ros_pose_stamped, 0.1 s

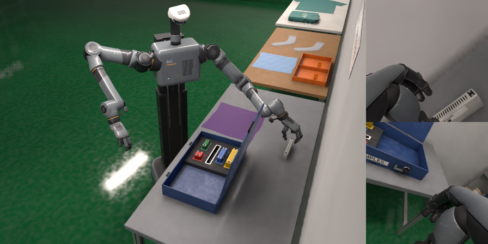R 452 -423 150, 1 1 -100, 96 26 1, 44, tips 17 16 123, 26 77 125, 6 77 124, -13 40 67. L 656 490 97, 6 6 -100, -74 -67 -9, 40, tips 16 -18 123, 26 -75 124, 6 -75 125, -13 -40 66. Base. Camera 1790 -505 1237, -77 24 -59, 31 95 -2
right_pose: {position: {x: 0.4520, y: -0.4234, z: 0.1503}, orientation: {x: -0.607, y: -0.795, z: -0.006, w: 0.001}}
right_gripper: {position: 0.0441}
right_thumb: {thumb_x: 0.0169, thumb_y: 0.0165, thumb_z: 0.1234}
right_index: {index_x: 0.0263, index_y: 0.0772, index_z: 0.1248}
right_middle: {middle_x: 0.0056, middle_y: 0.0771, middle_z: 0.1243}
right_ring: {ring_x: -0.0131, ring_y: 0.0403, ring_z: 0.0668}
left_pose: {position: {x: 0.6560, y: 0.4899, z: 0.0965}, orientation: {x: -0.914, y: 0.404, z: -0.016, w: 0.042}}
left_gripper: {position: 0.0398}
left_thumb: {thumb_x: 0.0163, thumb_y: -0.0185, thumb_z: 0.1234}
left_index: {index_x: 0.0261, index_y: -0.0747, index_z: 0.1244}
left_middle: {middle_x: 0.0056, middle_y: -0.0748, middle_z: 0.1247}
left_ring: {ring_x: -0.0131, ring_y: -0.0403, ring_z: 0.0663}
base: {forward: 0.0000, left: 0.0000, turn_left: 0.000}

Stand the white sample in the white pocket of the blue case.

right_pose: {position: {x: 0.4518, y: -0.4234, z: 0.1504}, orientation: {x: -0.607, y: -0.795, z: -0.006, w: 0.001}}
right_gripper: {position: 0.0444}
right_thumb: {thumb_x: 0.0170, thumb_y: 0.0163, thumb_z: 0.1234}
right_index: {index_x: 0.0263, index_y: 0.0771, index_z: 0.1256}
right_middle: {middle_x: 0.0056, middle_y: 0.0773, middle_z: 0.1244}
right_ring: {ring_x: -0.0131, ring_y: 0.0403, ring_z: 0.0672}
left_pose: {position: {x: 0.6562, y: 0.4899, z: 0.0914}, orientation: {x: -0.914, y: 0.404, z: -0.016, w: 0.042}}
left_gripper: {position: 0.0345}
left_thumb: {thumb_x: 0.0163, thumb_y: -0.0235, thumb_z: 0.1234}
left_index: {index_x: 0.0261, index_y: -0.0707, index_z: 0.1244}
left_middle: {middle_x: 0.0056, middle_y: -0.0708, middle_z: 0.1247}
left_ring: {ring_x: -0.0132, ring_y: -0.0404, ring_z: 0.0663}
